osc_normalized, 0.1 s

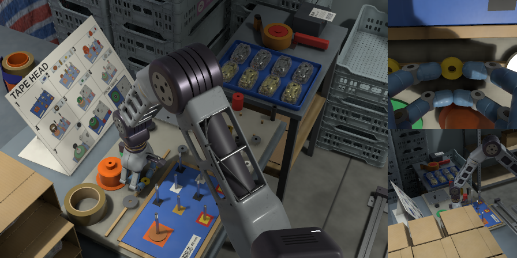R 788 -236 23, 1 -1 -100, 0 100 -1, 20, tips 18 -18 130, 18 18 130, -18 6 130, -18 -6 130. Base. Camera 232 489 1169, 32 -61 -72, -89 -46 0

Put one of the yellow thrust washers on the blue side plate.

[0.000, -0.001, 0.014, 0.000, 0.000, 0.000, 0.92, 0.000, 0.000, 0.000, 0.000, 0.000, 0.000, 0.000, 0.000, 0.000, 0.000, 0.000, 0.000, 0.000, 0.000, 0.000]
